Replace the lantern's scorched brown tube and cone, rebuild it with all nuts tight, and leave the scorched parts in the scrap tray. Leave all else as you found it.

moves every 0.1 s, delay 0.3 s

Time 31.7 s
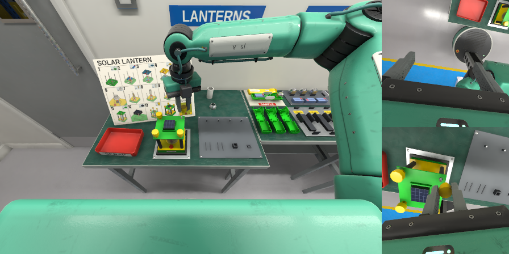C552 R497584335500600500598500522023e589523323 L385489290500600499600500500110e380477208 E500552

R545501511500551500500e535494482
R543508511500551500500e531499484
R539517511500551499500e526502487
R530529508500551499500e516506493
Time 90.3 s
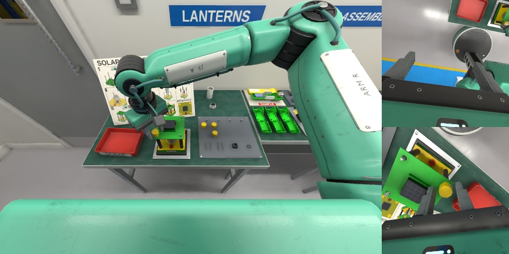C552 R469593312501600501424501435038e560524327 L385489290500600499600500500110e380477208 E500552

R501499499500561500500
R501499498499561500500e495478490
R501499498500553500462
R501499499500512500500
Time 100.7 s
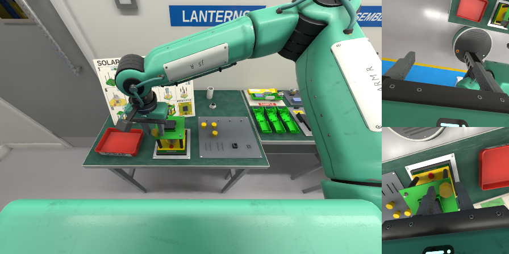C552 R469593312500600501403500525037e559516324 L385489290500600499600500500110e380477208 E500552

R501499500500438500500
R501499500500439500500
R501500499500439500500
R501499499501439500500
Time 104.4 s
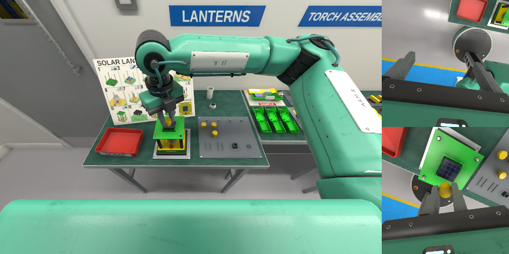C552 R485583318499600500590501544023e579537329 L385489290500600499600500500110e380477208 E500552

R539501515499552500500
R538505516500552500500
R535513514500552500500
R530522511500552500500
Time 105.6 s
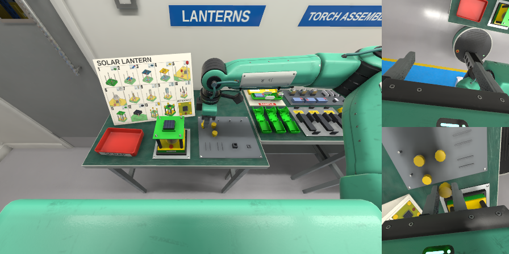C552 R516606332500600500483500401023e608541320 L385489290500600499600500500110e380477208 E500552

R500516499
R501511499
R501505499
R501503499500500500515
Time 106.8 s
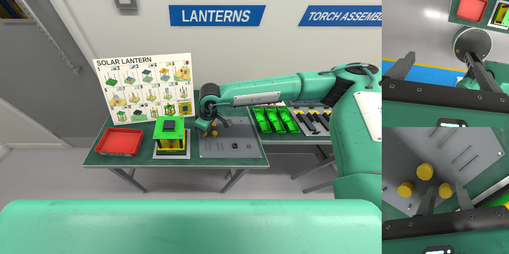C552 R516623332500600500446500416038e607551322 L385489290500600499600500500110e380478208 E500552

R501478499
R500464499500497500500e501479498
R500454499500493500500e503472496
R500447500500489500500
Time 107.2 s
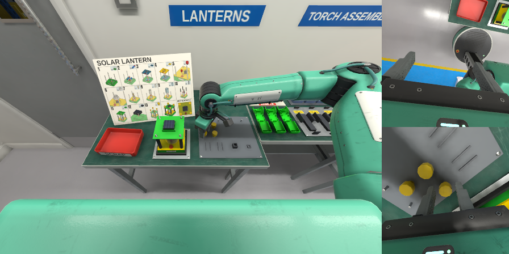C552 R516619332500600500446500416038e607549321 L385489290500600499600500500110e380477208 E500552

R499447499500486500500
R490449497500485500500
R479455493500485500528
R465470489500485500500
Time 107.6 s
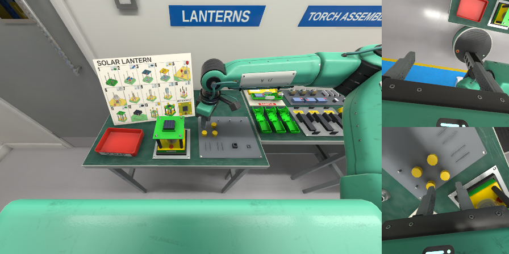C552 R516598332500600500459500409038e608537319 L385489290500600499600500500110e380478208 E500552

R454484487500486500500
R449495486500486500500
R449499486500485500500e449496513
R455502487500487501500
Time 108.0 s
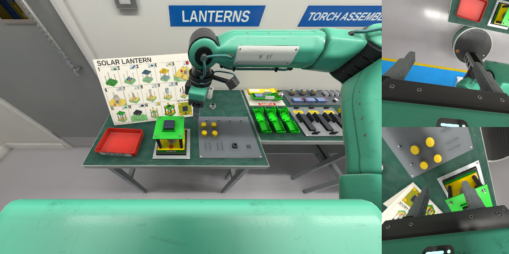C552 R502585329500600500480500402066e595531323 L385489290500600499600500500110e380478208 E500552

R463506489500490501500
R478514493500494501500
R490521496
R498523498
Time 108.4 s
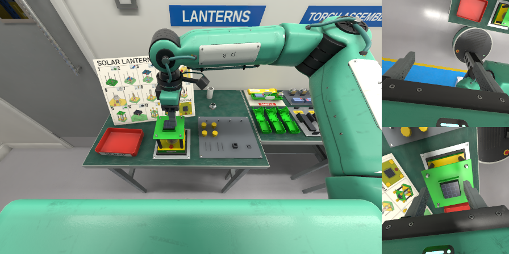C552 R483586323500600500498500400066e576530328 L385489290500600499600500500110e380477208 E500552

R501519499
R501511499
hold
hold
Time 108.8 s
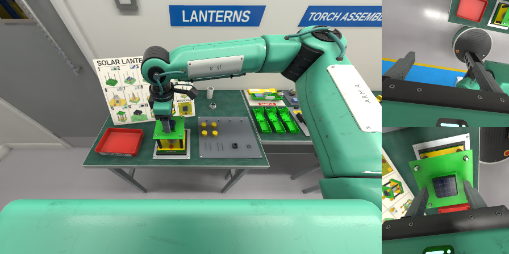C552 R480594323500600500500500400066e573534329 L385489290500600499600500500110e380477208 E500552

hold
R502499499500499500500
R502500499500499499460
R501500499500500499460
R501499499500500500460
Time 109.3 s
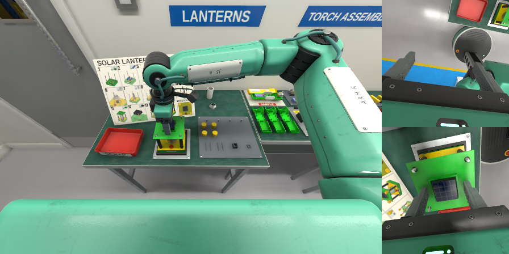C552 R480596323500600500500500400066e573536329 L385489290500600499600500500110e380477208 E500552

R501499499500500500490
R501498499500500500490
R501493499500500500490
R501486499
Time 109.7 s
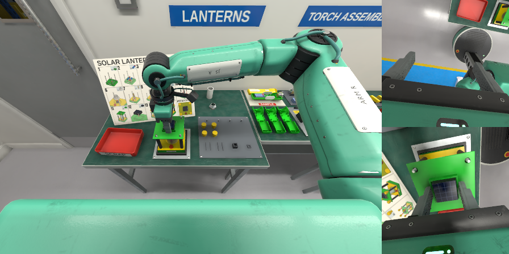C552 R480596323500600500501500400049e572536329 L385489290500600499600500500110e380477208 E500552

R502479499
R505476500
R517481502
R531489505
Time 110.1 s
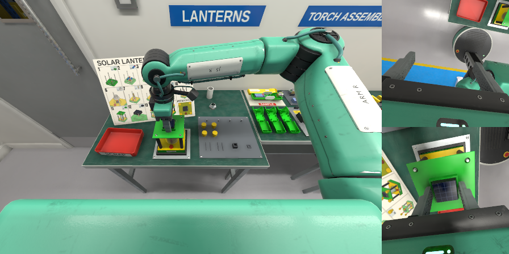C552 R480593323501600499501499400049e572534329 L385489290500600499600500500110e380477208 E500552

R544496507
R551498508e549502489
R554499509e552502485
R555499509
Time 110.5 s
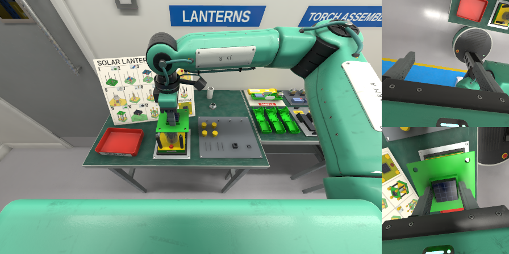C552 R487586324500600500501500400049e580531327 L385489290500600499600500500110e380477208 E500552

R555500509
R555499509
R554499509
R554499509
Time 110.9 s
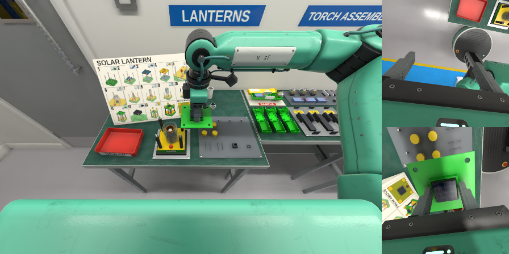C552 R511586328500600499501499400049e607533319 L385489290500600499600500500110e380477208 E500552

R555499509e543505469
R555499509501501500500
R554501509
R552506509
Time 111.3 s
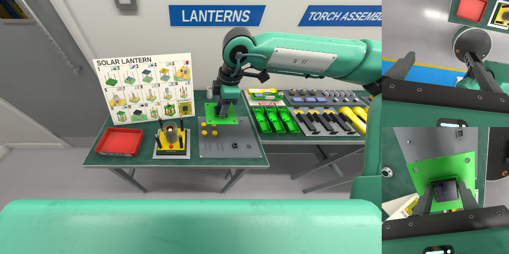C552 R531586332500600499501499400049e621537311 L385489290500600499600500500110e380477208 E500552

R545519508
R534534506
R520546503e512518488
R508551500
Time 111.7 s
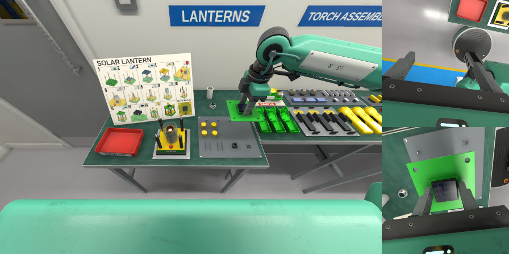C552 R556588337500600500500500400049e640542294 L385489290500600499600500500110e379478208 E500552

R501551499
R499547499
R499536499
R500525498
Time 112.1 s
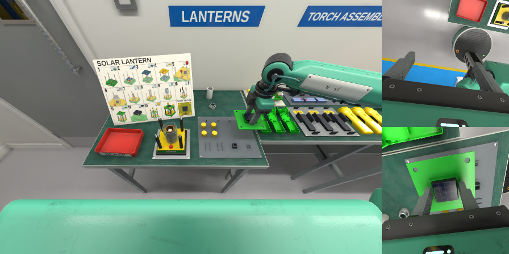C552 R564608339500600500500500400049e643551291 L385489290500600499600500500110e379478208 E500552

R500516498
R500511499
R500505500
R500501499500500500517
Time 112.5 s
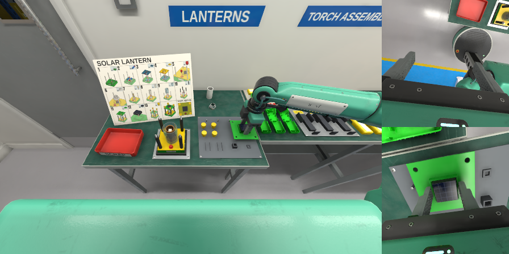C552 R564623338500600500500500400049e643557291 L385489290500600499600500500110e379478208 E500552

R500500499
hold
hold
hold
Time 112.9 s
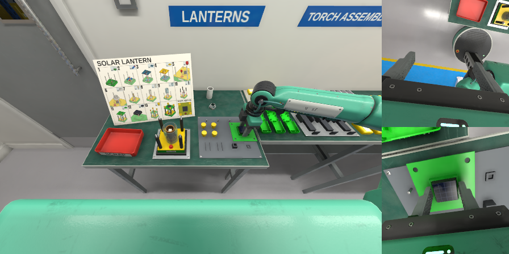C552 R564625338500600500500500400064e643557292 L385489290500600499600500500110e379478208 E500552

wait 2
R500489499e500493501
R500476499e501488499
R500462500e500483499
R500452499
R499446499
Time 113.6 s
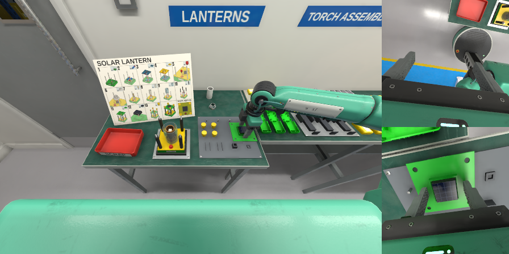C552 R564624338500600500500500400066e643556292 L385489290500600499600500500110e379478208 E500552

R495445498
R482453496
R468462494500500500506
R455478491e471483530
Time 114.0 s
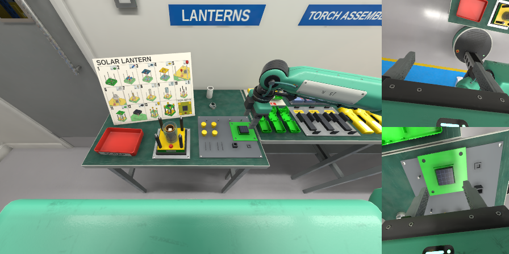C552 R563604338500600500500500400066e643548291 L385488290500600499600500500110e380477208 E500552

R448491490e465485534
R445498489
R445499488
R445499488
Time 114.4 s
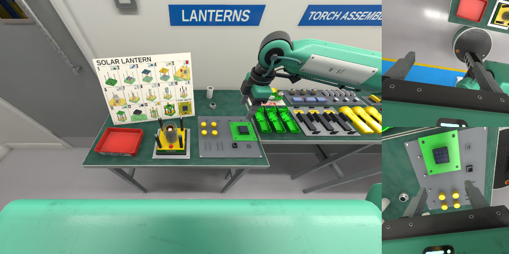C552 R551588336500600500500500400072e636541299 L385489290500600499600500500110e380477208 E500552

R445500489500499500500
R445500489e451491527
R446499488
R446499488
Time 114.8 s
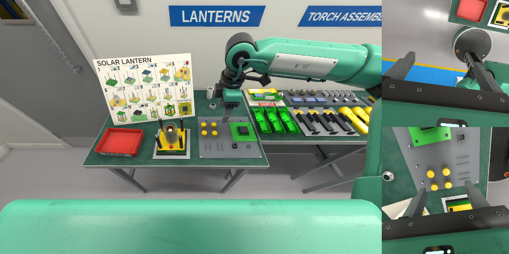C552 R525588331500600500500500400072e613537316 L385489290500600499600500500110e380478208 E500552

R446499489500500501500
R447499490
R449500490
R460507491
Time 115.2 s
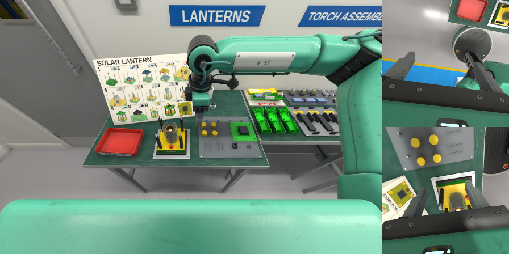C552 R504588327501600500501500400072e597534323 L385489290500600499600500500110e380478208 E500552

R473515493
R488523496
R497527498
R501526500e499510502
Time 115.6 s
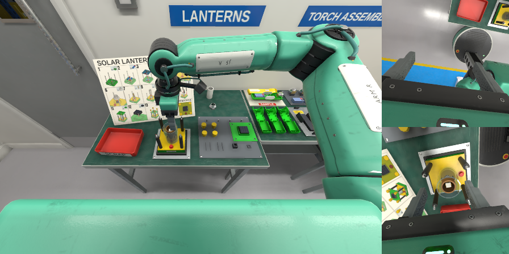C552 R482591323501600500501500400072e574534329 L385489290500600499600500500110e380477208 E500552

R501521499e500510502
R501511499e500506501
hold
hold
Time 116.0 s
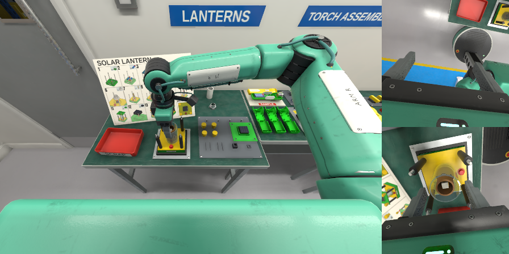C552 R480602323500600500501500400072e572539330 L385489290500600499600500500110e380477208 E500552

hold
hold
R502498499500500500482
hold
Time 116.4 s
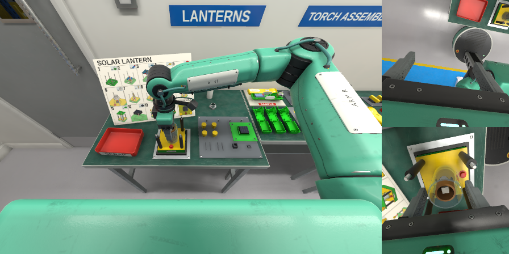C552 R480603323500600500501500400072e572540330 L385489290500600499600500500110e380477208 E500552

hold
hold
R501498499
R500492499500500500496
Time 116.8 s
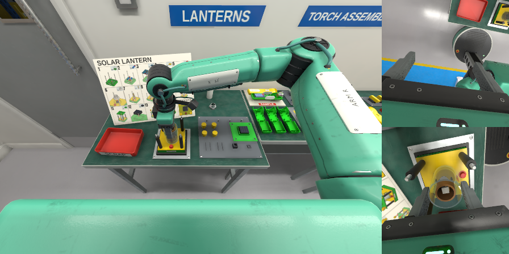C552 R480603323500600500501500400057e572539330 L385489290500600499600500500110e380477208 E500552

R501483499
R501472499
R501463499
R501459499
R501459499
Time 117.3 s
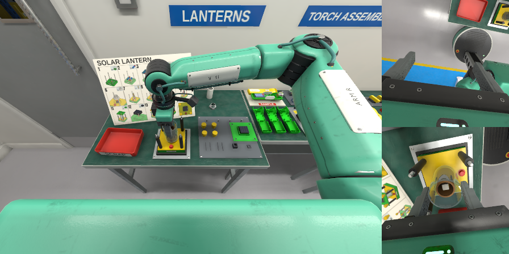C552 R480599323501600500501500400057e572538330 L385489290500600499600500500110e380477208 E500552

R501466499
R504474500
R514481503
R528486506
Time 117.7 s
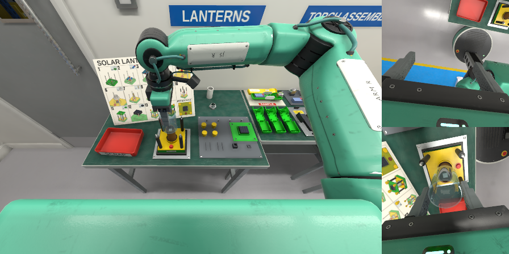C552 R480581323500600500501500400057e573528328 L385489290500600499600500500110e380477208 E500552

R541492509
R550497511
R554499513
R555499513e550505484
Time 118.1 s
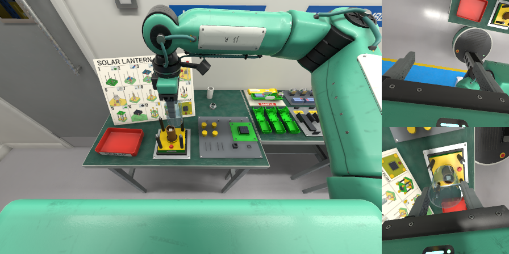C552 R490575325500600500501500400057e583527325 L385489290500600499600500500110e380477208 E500552

R554500513
R554500512
R554501512
R553504513
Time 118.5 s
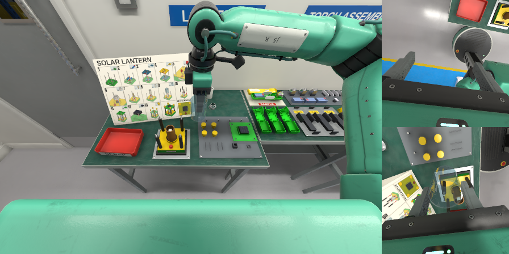C552 R513575331500600500501500400057e605529319 L385489290500600499600500500110e380478208 E500552

R547516511
R539529509e530519482
R524542505e520522489
R511550502e510523496
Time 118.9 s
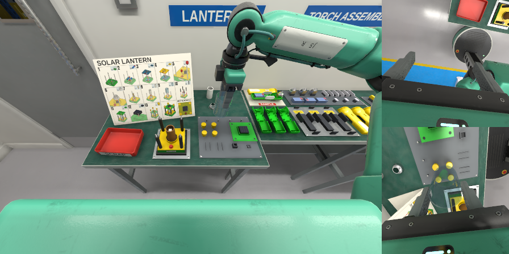C552 R532576336500600500501500400057e619534312 L385489290500600499600500500110e380478208 E500552

R503552500
R500547499
R500537498
R500526498
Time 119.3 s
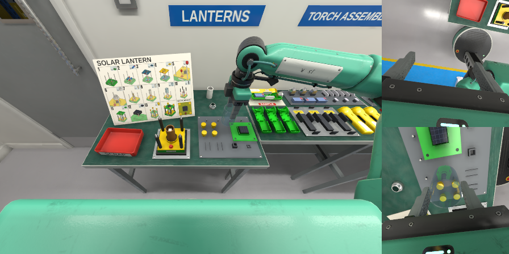C552 R541595339500600499501499400057e628543307 L385489290500600499600500500110e380477208 E500552

R500517499
R500511499
R500505499
R501501500501500500515
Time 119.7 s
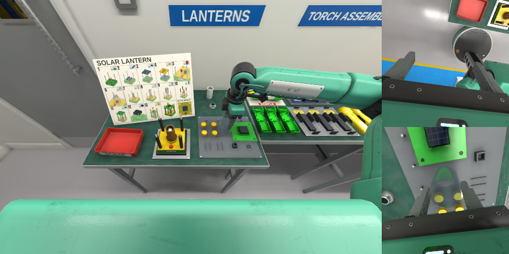C552 R541611338500600500501500400057e628552307 L385489290500600499600500500110e380477208 E500552

hold
R500501499500500500500
hold
hold
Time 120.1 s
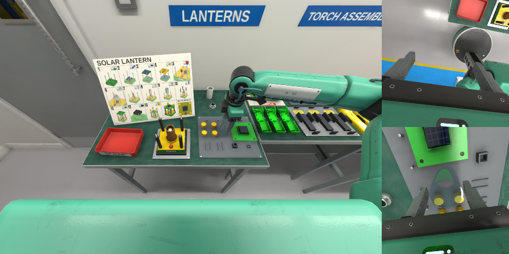C552 R541612339500600500501500400072e628552307 L385489290500600499600500500110e380477208 E500552

hold
R501489500
R501479500
R500471501
R499469504500498500500e497482501
